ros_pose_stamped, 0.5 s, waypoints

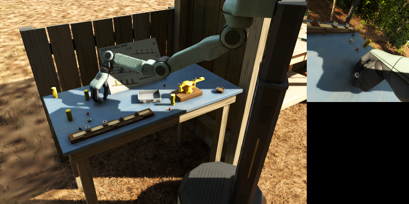R 787 108 861, 0 -1 -100, 31 95 -1, 23, tips 20 35 148, 30 78 150, 8 77 149, -13 49 79. Base. Camera -4 1171 1641, 33 -78 -53, -93 -38 -2
pose: {position: {x: 0.7868, y: 0.1079, z: 0.8608}, orientation: {x: -0.159, y: -0.987, z: 0.003, w: 0.000}}
gripper: {position: 0.0230}
thumb: {thumb_x: 0.0196, thumb_y: 0.0353, thumb_z: 0.1480}
index: {index_x: 0.0305, index_y: 0.0775, index_z: 0.1499}
middle: {middle_x: 0.0083, middle_y: 0.0771, middle_z: 0.1495}
ring: {ring_x: -0.0134, ring_y: 0.0486, ring_z: 0.0794}
base: {forward: 0.0000, left: 0.0000, turn_left: 0.000}

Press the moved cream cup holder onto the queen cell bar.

gripper: {position: 0.0082}
thumb: {thumb_x: 0.0198, thumb_y: 0.0413, thumb_z: 0.1486}
index: {index_x: 0.0305, index_y: 0.0676, index_z: 0.1495}
middle: {middle_x: 0.0083, middle_y: 0.0681, middle_z: 0.1498}
ring: {ring_x: -0.0134, ring_y: 0.0488, ring_z: 0.0802}
base: {forward: 0.0003, left: 0.0000, turn_left: 0.000}
